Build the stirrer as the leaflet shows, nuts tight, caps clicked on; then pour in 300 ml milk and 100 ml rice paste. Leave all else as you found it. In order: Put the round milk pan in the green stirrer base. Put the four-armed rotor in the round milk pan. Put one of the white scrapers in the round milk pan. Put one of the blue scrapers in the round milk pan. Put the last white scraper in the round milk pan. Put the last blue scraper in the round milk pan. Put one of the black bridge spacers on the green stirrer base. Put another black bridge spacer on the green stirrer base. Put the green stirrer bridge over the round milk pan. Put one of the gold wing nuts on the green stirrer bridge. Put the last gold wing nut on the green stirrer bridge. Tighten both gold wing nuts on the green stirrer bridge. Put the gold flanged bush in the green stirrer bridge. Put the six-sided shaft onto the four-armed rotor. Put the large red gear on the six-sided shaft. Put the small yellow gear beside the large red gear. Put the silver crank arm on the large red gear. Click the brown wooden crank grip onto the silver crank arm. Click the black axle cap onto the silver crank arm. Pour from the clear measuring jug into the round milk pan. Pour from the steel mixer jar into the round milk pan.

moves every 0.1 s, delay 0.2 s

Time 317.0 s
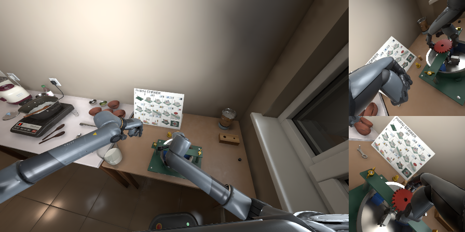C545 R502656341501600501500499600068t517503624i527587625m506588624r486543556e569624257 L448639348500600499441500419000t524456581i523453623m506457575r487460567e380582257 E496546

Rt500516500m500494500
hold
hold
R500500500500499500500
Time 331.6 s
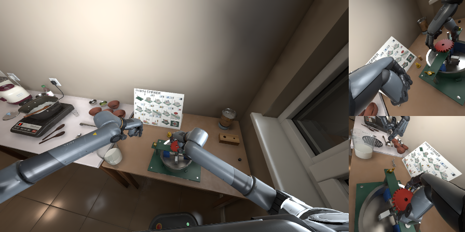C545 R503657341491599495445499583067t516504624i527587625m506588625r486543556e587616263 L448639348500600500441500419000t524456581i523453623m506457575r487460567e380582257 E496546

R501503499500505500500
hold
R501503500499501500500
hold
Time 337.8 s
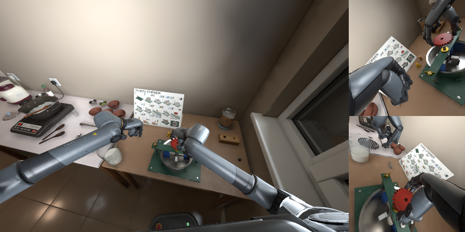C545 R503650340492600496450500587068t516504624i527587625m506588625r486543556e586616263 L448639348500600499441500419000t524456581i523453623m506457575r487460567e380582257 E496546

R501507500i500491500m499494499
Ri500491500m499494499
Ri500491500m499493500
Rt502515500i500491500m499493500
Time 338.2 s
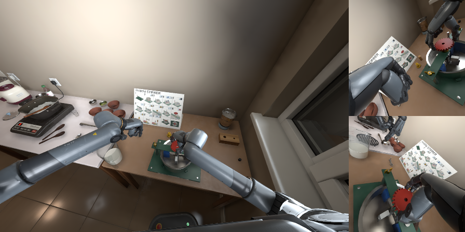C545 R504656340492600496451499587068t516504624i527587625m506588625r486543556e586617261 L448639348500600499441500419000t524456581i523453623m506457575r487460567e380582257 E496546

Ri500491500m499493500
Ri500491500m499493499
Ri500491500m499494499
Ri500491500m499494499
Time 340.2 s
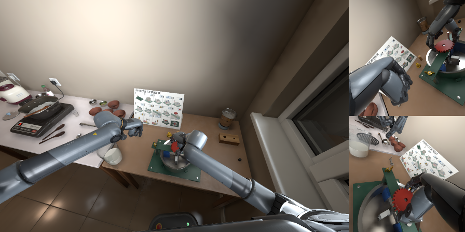C545 R503658340492600497451499587068t516504624i527587625m506588625r486543556e586617260 L448639348500600499441500419000t524456581i523453623m506457575r487460567e380582257 E496546

R500507500i500491500m499494499
R500510500i500491500m499494500
R500511500i500491500m499493500
R500508500t502515500i500491500m499493500
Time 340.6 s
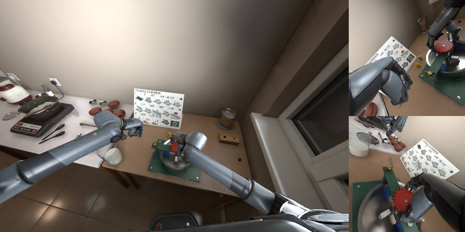C545 R503661340492600497451499587068t516504624i527587625m506588625r486543556e585618260 L448639348500600499441500419000t524456581i523453623m506457575r487460567e380582257 E496546

R500505500t501512500i500493500m499495499
Rt500504500i500498500m500498500
Rt500499500i500501500m500501500
Rt500499500i500501500m500502500
Rt500499500i500502500m500502500
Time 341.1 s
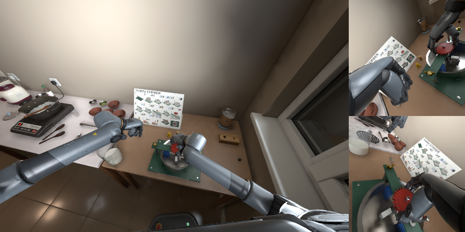C545 R503663341492600497450499587070t516502623i527588625m506589625r486543556e585618260 L448639349500600500441500419000t524456581i523453623m506457575r487460567e380582258 E496546

Rt500498500i500502500m500503500
Rt500495500i501507500m500507500r500499502
Rt501494500i501508500m500507500r500499505
R500500500t501497500i501505500r500499505
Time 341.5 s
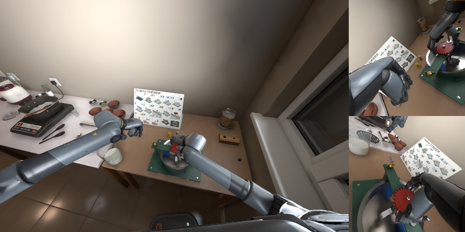C545 R503663340492600497451499587074t516500623i528590625m506591625r486543556e585618259 L448639348500600499441500419000t524456581i523453623m506457575r487460567e380582257 E496546

Rr500499505
Rr500499505
Rr500499505
hold
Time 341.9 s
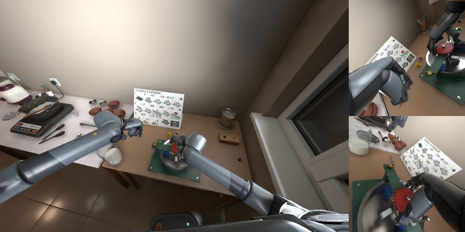C545 R503663340492600497451499587085t517496623i528597625m506598625r487541563e585618259 L448639348500600499441500419000t524456581i523453623m506457575r487460567e380582257 E496546

hold
Rr500500501 Lt500500502i500497502m500500501
Lt499501515i502482505m500499512
Lt496518536i503465505m500490531
Lt494546540i504456501m500461546
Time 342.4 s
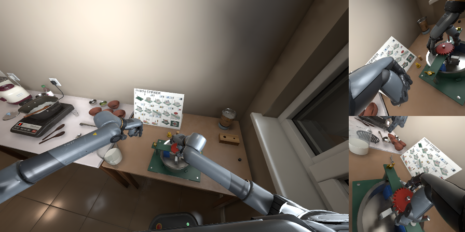C545 R503663340492600497451499587084t517496623i528597625m506598625r487540566e585618259 L448639348500600499441500419000t523456582i524450625m506457576r487460567e380582257 E496546

Lt495552526i504462497m500440536
Lm500448517
Lt499519497i501485496m500474501
Lm500490499
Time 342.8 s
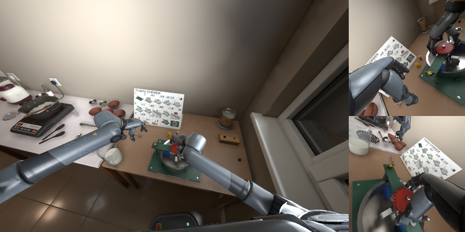C545 R503663340492600497451499587084t517496623i528597625m506598625r487540567e585618259 L448639348500600499441500419086t517505624i528402626m506403626r487460567e380582257 E496546

hold
Lt500499500i500502500m500502500
R500495500500499500500 L505498506t500493501i499509501m500510500
R501488500500498500500 L511497514t500489501i499511501m500512500
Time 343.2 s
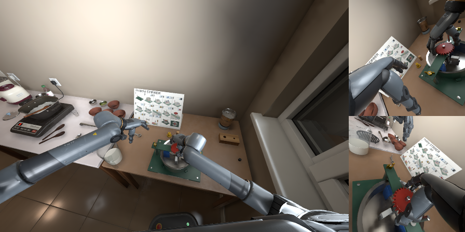C545 R503663340492600497451499587084t517496623i528597625m506598625r487540567e585618259 L448639348500600499441500419096t517512622i529395624m506394625r487460567e380582257 E496546

R502475501500495499500 L520503526t500486501i499513500m500512500
R504463502500491499500t500503500i500498500m500499499 L527513536500499500500t500486500i499512500m500512500
R509454504501486498500t500508500i499493500m500494499 L531521540501498499500t500487500i499512500m500512500
R514450506501483498500t500513500i499488500m500489500 L531525540502496499500t500487500i499512500m500512500
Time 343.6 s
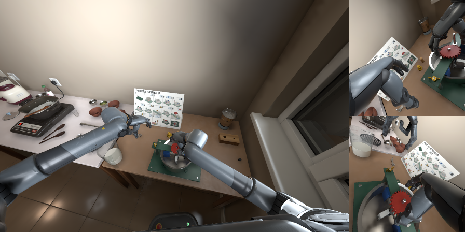C545 R504655341493600497446499584084t517496623i528597625m506598625r487540567e587617262 L454640357500600499441500419074t517499624i528409625m506408625r487460567e385585264 E496546

R519450509501481498500t500513500i499488500m500488500 L530527539502495499500t500496500i500502500m500501500
R525452512501480498500t500512500i499488500m500488500 L530527537503494499500t500493500i500502500m500502500r500500498
R531456515501481498500t500501500i500499500m500499500 L525524531503494499500t500499500i500503500m500504500r500500501
R536460517501481498500t500505500i500498500m500498500r500500499 L519519524502496499500t500497500m500505500r500500501
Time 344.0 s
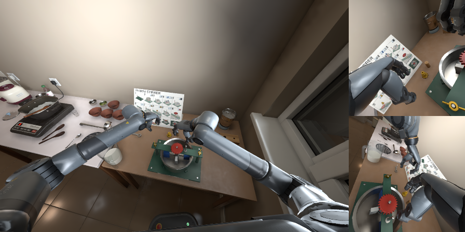C545 R512632345497600498424499565055t517511623i527582625m506584624r487540567e598603273 L469653376502600501447502415052t517487623i527419625m506417625r487460566e405595281 E496546

R537465518502482499500t500501500i500496500m500497500r500499500 L510511514i500501500m500501500r500500501
R535470517502483499500t500504500i500495500m500495500r500500501 L503503505502499500500t500494500i500502500m500502500r500500498
R527478513501487499500m500495500r500500501 Lt500501500i500501500m500501500r500500499
R518486508500492500500t500504500i500498500m500498500r500501500 L499500499t500497500i500503500m500503500
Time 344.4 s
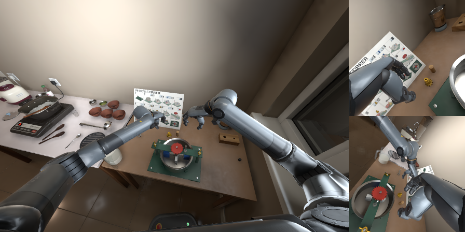C545 R527617352500600500409500542049t517514624i526578625m506580624r487540567e606591278 L474658382502600503450503413045t517483624i526422625m506421625r487460567e413597285 E496546

R510493505500496500500t500499500i500499500 Lt500502500i500501500m500501500r500500501
Rt500502500i500498500m500498500r500500499 Li500499500
Rt500499500i500501500m500499500 Li500499500m500499500
Rt500501500i500501500
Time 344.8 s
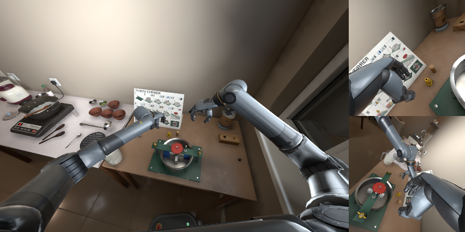C545 R533613355500600501406499535045t517516624i526576625m506578624r487541567e607588279 L474658382502600503450504413043t517483624i526424625m506424625r487460566e413598285 E496546

hold
Rr500500501 B507500500
B521500501
B535500501
B542500501
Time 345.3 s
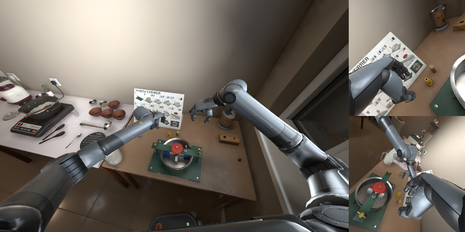C545 R533613355500600501406499535044t517517624i526577625m506577624r487540566e607588281 L474658383502600504451504413044t517484624i526423625m506423625r487460567e413598286 E496546

B540500501
L500501501499500500500 B529500501
B513500500
hold
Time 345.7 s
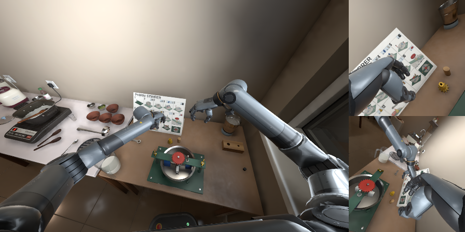C546 R533614354500600500406500535044t517517624i526577625m506577624r487540567e607588278 L474659382502600503451504413044t517484624i526423625m506423625r487460567e413597283 E496546

hold
hold
hold
hold
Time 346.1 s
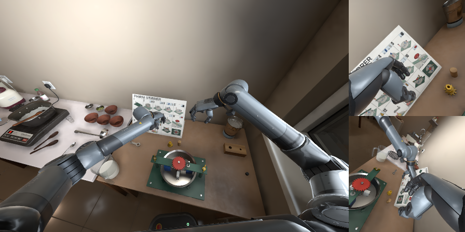C545 R533613353500600501406500535044t517517624i526577625m506577624r487540567e608588278 L474658381502600503451504413044t517484624i526423625m506423625r487460567e413598283 E496546

hold
hold
hold
hold
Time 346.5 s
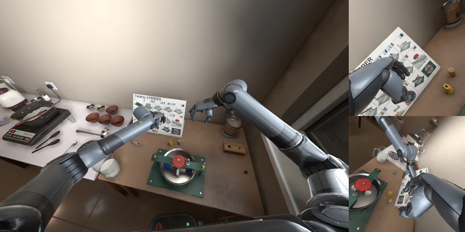C545 R533614355500600500406500535044t517517624i526577625m506577624r487540567e607588278 L474659382502600503451503413044t517484624i526423625m506423625r487460567e413597284 E496546

L504503493
L508514491
L515525484500499500500
L520531476
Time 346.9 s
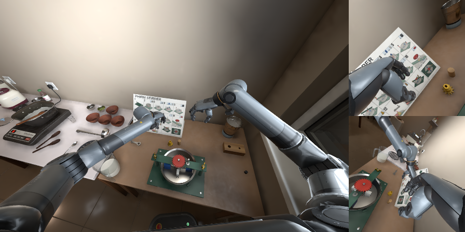C545 R533613355500600501406499535044t517517624i526577625m506577624r487540567e607588280 L475659381502600503451504413044t517484624i526423625m506423625r487460567e414599285 E496546

L521535472501498500500
L519535475502496500500
L514530482
L508521491501498500500
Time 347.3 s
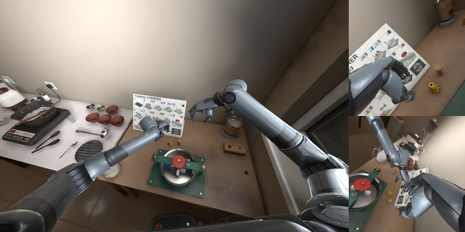C545 R533613355500600500406500535044t517517624i526577625m506577624r487540567e607588279 L482671372502600503452504412044t517484624i526423625m506423625r487460567e417606278 E496546

L503511497
hold
hold
hold
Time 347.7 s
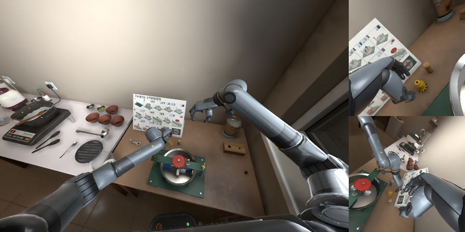C545 R533613355500600500406500535044t517517624i526577625m506577624r487540567e607588279 L486681367502600505455505411044t517484624i526423625m506423625r487460567e422611273 E496546

hold
hold
hold
hold
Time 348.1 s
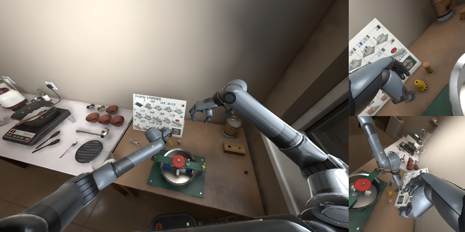C545 R533613355500600501406500535044t517517624i526577625m506577624r487540567e607588280 L486680367502600505455506411044t517484624i526423625m506423625r487460567e422611274 E496546

L499500500
hold
hold
hold
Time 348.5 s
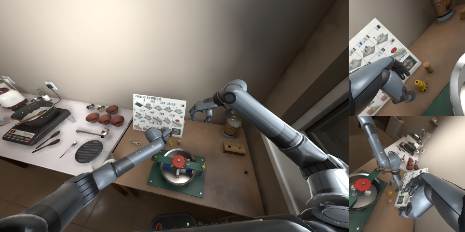C545 R533613355500600501406500535044t517517624i526577625m506577624r487540567e607588280 L486680367502600505455506411044t517484624i526423625m506423625r487460567e422611274 E496546

L503503500
L507507500
R500500500 L511514499500501500500
L512520499
L507522499
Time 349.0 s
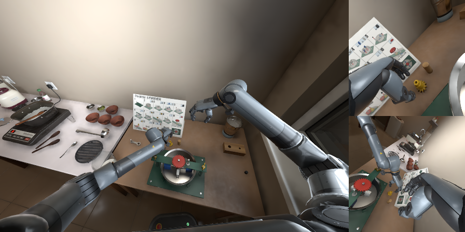C545 R533613355500600501406500535044t517517624i526577625m506577624r487540567e607588280 L487682367502600505455505411044t517484624i526423625m506423625r487460567e424612274 E496546

L503521499500500499500
L500516499
L500510500
L500504500
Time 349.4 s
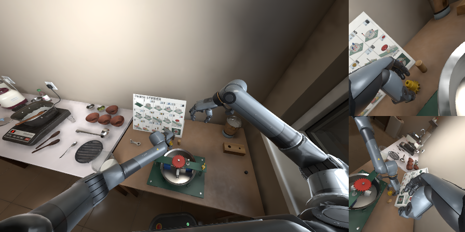C545 R533613355500600501406500535044t517517624i526577625m506577624r487540567e607588279 L491692367503600505454505411044t517484624i526423625m506423625r487460567e431614274 E496546

L500501500
hold
Lt500497500i500503500m500503500
Lt500495500i500505500m500505500
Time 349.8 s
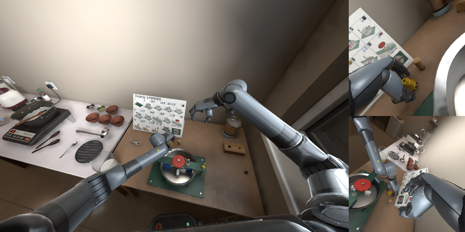C545 R533613355500600501406500535044t517517624i526577625m506577624r487540567e607588280 L491694367503600505454506411044t517484624i526423625m506423625r487460567e432614274 E496546

Lt500495500i500505500m500505500
Lt500495500i500505500m500505500
Lt500496500i500505500m500505500
Lt500496500i500505500m500505500
Lt500496500i500505500m500505500
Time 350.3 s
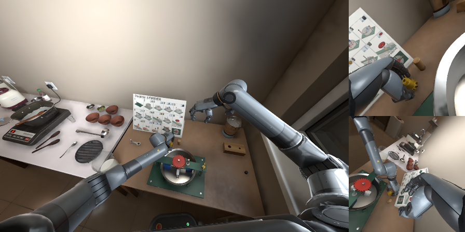C545 R533613355500600501406500535044t517517624i526577625m506577624r487540567e607588280 L491694367503600505454506411032t517478624i526429625m506429625r487460567e432614274 E496546

Lt500496500i500505500m500505500
Lt500496500i500505500m500505500
Lt500496500i499505500m500505500
Lt500495500i499506500m500505500
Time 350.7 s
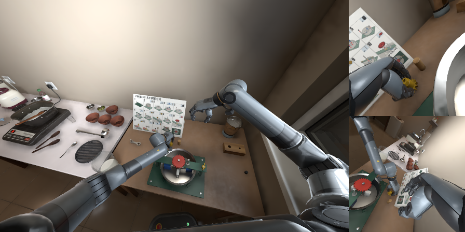C545 R533613355500600501406500535044t517517624i526577625m506577624r487540567e607588280 L491694367503600505454506411022t517474624i525435625m506435625r487460567e432614274 E496546

Lt500500499i500501500m500505500
Lt500495499i500503499m500502499
Lt501488497i500506498m500504498r500500498
Lt502481495i499509497m500506497r500500497
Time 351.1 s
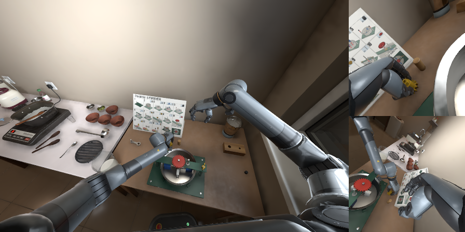C545 R533613355500600501406500535044t517517624i526577625m506577624r487540567e607588280 L491693367503600505454506411018t517473624i525438625m506440625r487460567e432614274 E496546

Lt501486496i499507497m500505497
Lt501486496i499508497m500506497r500500497
Lr500500497
hold
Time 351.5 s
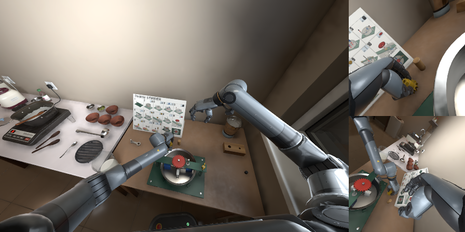C545 R533613355500600500406500535044t517517624i526577625m506577624r487540567e607588280 L491694367503600505454506411015t517471623i525438625m506440625r487460564e432614274 E496546

Lr500500497
hold
hold
L500495499r500499498
L501489498
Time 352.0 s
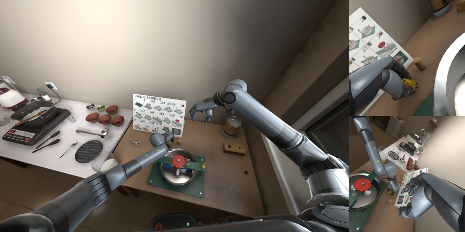C545 R533613355500600501406500535044t517517624i526577625m506577624r487540567e607588280 L491694367503600505454506411015t517471623i525438625m506440624r487460560e432614274 E496546

L503479495
L505469490t502486497r500499498e481498496
L509460482t502485496i499509498
L513456476t502483495i499510497m500507497r500499499
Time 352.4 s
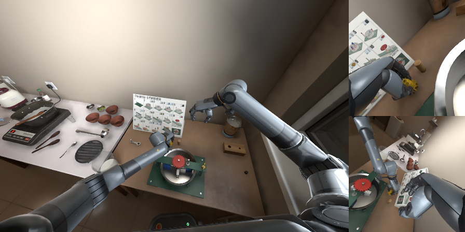C545 R533613355500600500406500535044t517517624i526577625m506577624r487540567e607588279 L491689366503600505455506411015t516471623i525438625m506440624r487459558e429614273 E496546

L517455471499501500500t502482495i499511497m500508497
L519457467t502481494r500499500
L520460465499501501500
L520462463i499511496
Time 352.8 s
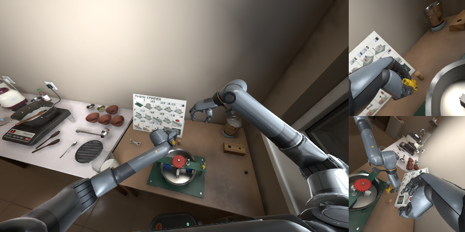C545 R533613355500600500406500535044t517517624i526577625m506577624r487540567e607588280 L497670357503600505454506411015t517471624i525438625m506440624r486458556e421614269 E496546

L521463462499502501500
L522465461
L523467460500502500500e505503497
L523471460500502500500
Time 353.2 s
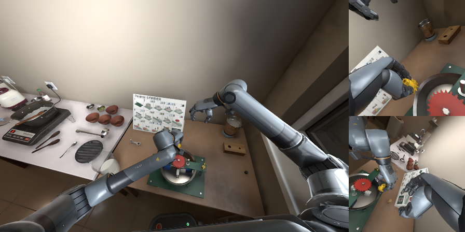C545 R533613355500600500406500535044t517517624i526577625m506577624r487540567e607588280 L505653341503600505453505412015t517471624i525439625m506440624r486457556e419615265 E496546

L521481463499502500500
L519490467499502500500
L513498477
L508503487
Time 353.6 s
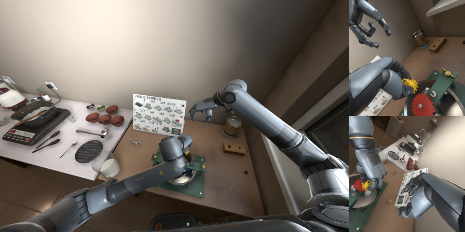C545 R533613355500600500406500535044t517517624i526577625m506577624r487540567e607588280 L515641323503600505451506413015t517471624i525439625m506440624r486457556e423618262 E496546

L504503494
hold
hold
hold
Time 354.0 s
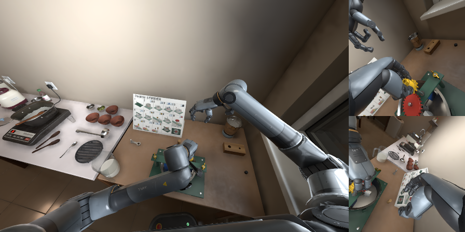C545 R533613355500600500406500535044t517517624i526577625m506577624r487540567e607588280 L519641318503600505450506413015t517471624i525439625m506440624r486457556e425619261 E496546

hold
L500500500500504500500
L499501500500509500500
L499501500500513500500
L499501499499516499500
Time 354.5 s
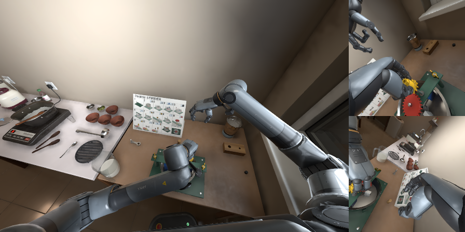C545 R533613355500600501406500535044t517517624i526577625m506577624r487540567e607588280 L519641318503600504447505416015t517471624i525439625m506440624r486457556e424619261 E496546

L499501499499518499500
L499502499500519500500
L500501499500518499500
L500501499499517499500
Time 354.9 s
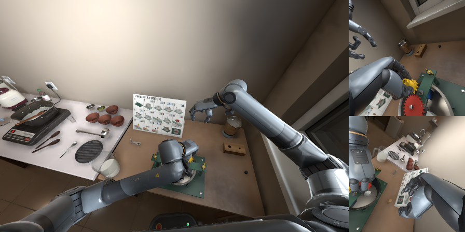C545 R533613355500600501406500535044t517517624i526577625m506577624r487540567e607588280 L519642317504600503428505431015t517471624i525439625m506440624r486457556e419615264 E496546

L500501500499514499500
L499501500500511500500
L499500500500506500500
hold
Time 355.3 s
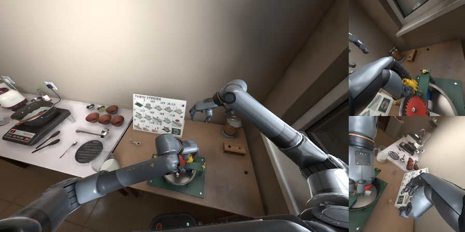C545 R533613355500600501406500535044t517517624i526577625m506577624r487540567e607588279 L519643317506600501414505450015t517471624i525439625m506440624r486457556e414610269 E496546

hold
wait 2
L500501499
L500502499500499500500
L499504499
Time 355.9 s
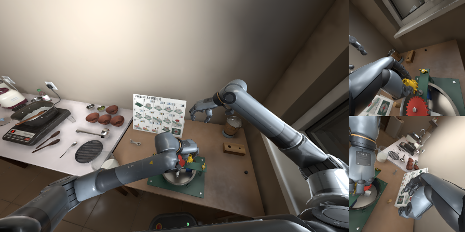C545 R533613355500600501406500535044t517517624i526577625m506577624r487540567e607588280 L518643317505600501412505453015t517471624i525439625m506440624r486457556e413609270 E496546

L499505500500499500500
L499505500t503481494
L500504500
hold
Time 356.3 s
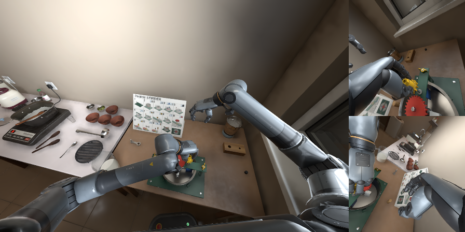C545 R533613355500600501406500535044t517517624i526577625m506577624r487540567e607588280 L518645317505600501413505452015t517470624i525439625m506440624r486457556e413610269 E496546

hold
hold
hold
L500504500
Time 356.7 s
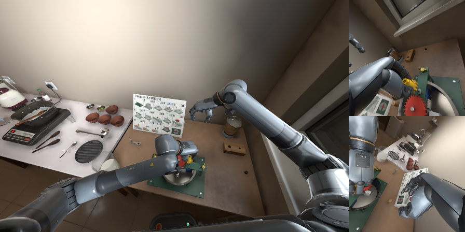C545 R533613355500600500406500535044t517517624i526577625m506577624r487540567e607588279 L518646317505600501413505452015t517471624i525439625m506440624r486457556e413610269 E496546

L500509500
L500515500
L500519500
L500520499
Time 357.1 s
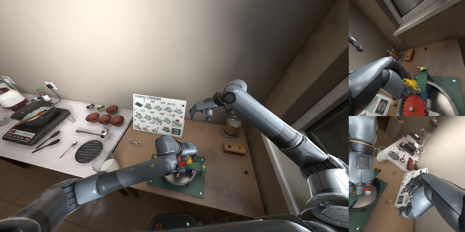C545 R533613355500600501406500535044t517517624i526577625m506577624r487540567e607588280 L518649317505600501413505452015t517471624i525439625m506440624r486457556e413611268 E496546

L500517499
L500511500
L500506500
hold
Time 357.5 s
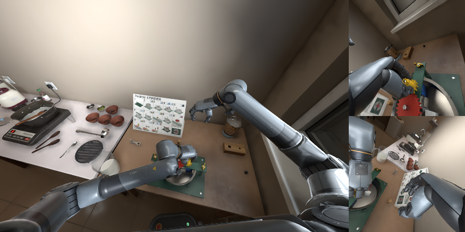C545 R533613355500600500406500535044t517517624i526577625m506577624r487540567e607588279 L518656317505600501412505452015t517470624i525439625m506440624r486457556e414612266 E496546

hold
hold
L500503499
L499505499
L499506499
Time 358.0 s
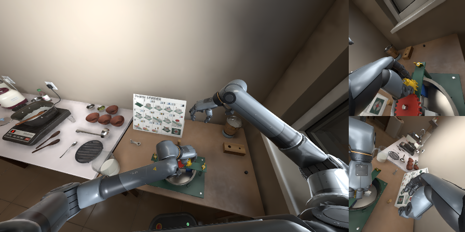C545 R533613355500600501406500535044t517517624i526577625m506577624r487540567e607588280 L518656317506600501412505452014t517471624i525439625m506441624r486457556e414612266 E496546

L500507499t502486496i499509497m500505498
Lt500495499i500503499m500502499
Lt500501500i500499500m500499500
Lt500501500i500498500m500498500
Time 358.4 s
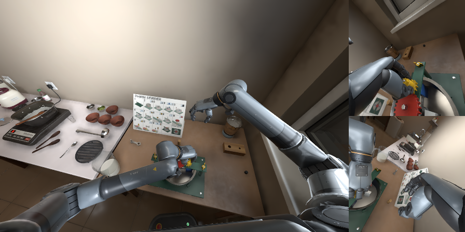C545 R533613355500600501406500535044t517517624i526577625m506577624r487540567e607588280 L519657317506600501413506452015t517471623i525439625m506441624r486457556e414612266 E496546

Lt500502500i500498500m500498500
Lt501502500i500498500m500498500
Lt501505500i501494500m500493500r500501502
Lt500509500i501493500m500489500r500501505
